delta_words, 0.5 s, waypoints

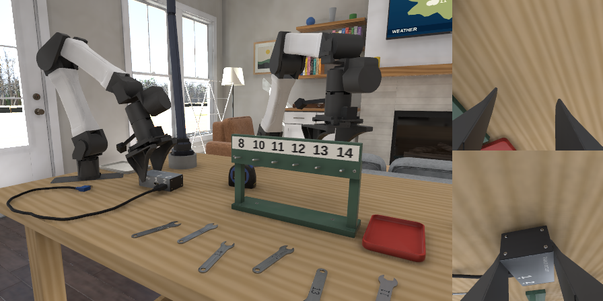R -215 210 787, 37 91 -20, 47 0 88, 55. L 246 127 726, 0 100 2, 95 -1 31, 75. Camera 236, 0 17 98, 100 0 0

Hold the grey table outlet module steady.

R right 15 up 2 near 39 tipaway 1 ccw 17 tipleft 1 close 10 L left 5 down 1 near 1 tipaway 0 close 5
